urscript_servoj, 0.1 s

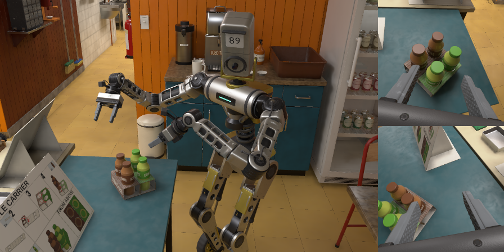R joints 39 49 -3 98 -106 84 -18, 542 -332 1071, 63 44 -64, 57 -82 0, 65. L joints 65 27 -55 111 -111 68 8, 461 -41 1054, 32 -70 -64, -91 -42 0, 65. Torso joints 409. Base. Camera 1194 1021 1744, -58 -68 -44, -76 65 1
servoj([0.6778, 0.8532, -0.0458, 1.7088, -1.8526, 1.4747, -0.3119]) # right
rq_move(103) # right
servoj([1.1365, 0.4763, -0.9667, 1.9346, -1.9393, 1.1908, 0.1357]) # left
rq_move(104) # left
set_torso([0.409])
set_base([0.000, 0.000, 0.0000])

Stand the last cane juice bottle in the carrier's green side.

servoj([1.1449, 0.4796, -0.9600, 1.9375, -1.9259, 1.1998, 0.1361]) # left
set_base([0.000, 0.000, 0.0001])
